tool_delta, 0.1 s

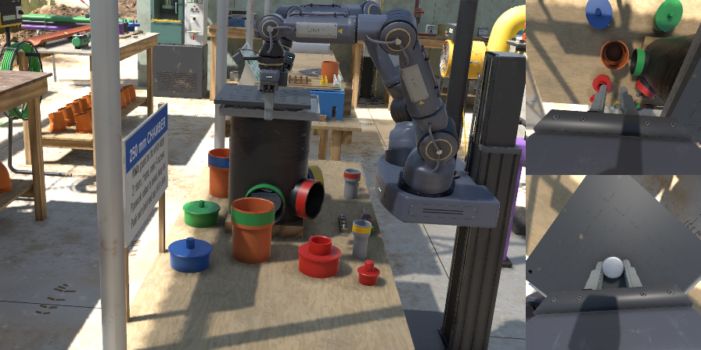R 25 320 1883, -26 94 -22, -66 0 75, 35. L 31 344 1628, 1 100 1, 7 -1 100, 25. Base. Camera 1420, 1 30 95, 100 -4 0

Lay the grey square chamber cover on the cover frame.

R488501494501500500490 L500500500 B500500500
